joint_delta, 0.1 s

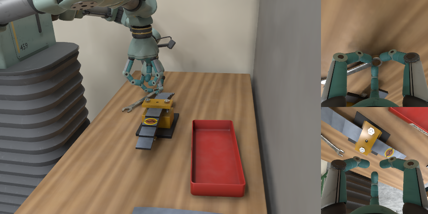R joints 107 5 -109 97 -100 85 -28, 445 44 1012, 1 0 -100, 1 -100 0, 27, tips 0 -21 133, 18 11 132, -18 11 132. L joints 63 65 -86 119 -144 96 95, 395 347 849, 4 8 -100, 38 92 9, 23, tips 0 22 132, 14 -8 129, -18 -10 130. Torso joints 411. Base. Camera 698 -824 1368, -21 87 -44, 98 21 -4

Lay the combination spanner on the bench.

R500500500500500500500501t500500500i500500500m500500500 L494498499496496495502485t500486490i492504495m515513488 B500500500
